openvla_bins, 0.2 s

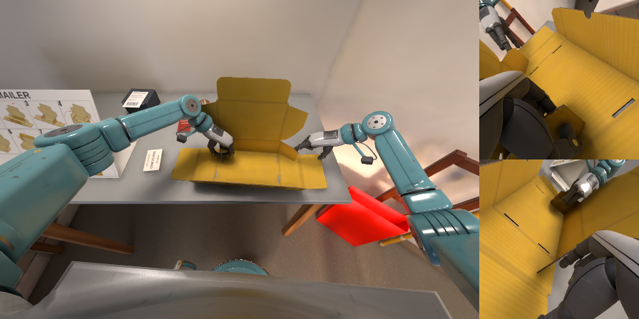R 255 -22 635, -13 44 89, -96 -28 0, 57, tips 15 -3 124, 15 96 125, 6 43 74. L -62 -14 656, -1 62 78, -99 -11 8, 0, tips 24 -34 106, 20 -48 106, 6 -45 63. Base. Head 4 55. Camera 555, 0 -57 -82

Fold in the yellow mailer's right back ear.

105 143 115 125 146 141 153 128 128 128 128 128 128 128 128 128 128 128 128 128 128 128 0 128 128 128 128 128 128 128 128 128 128 128 128 128 128
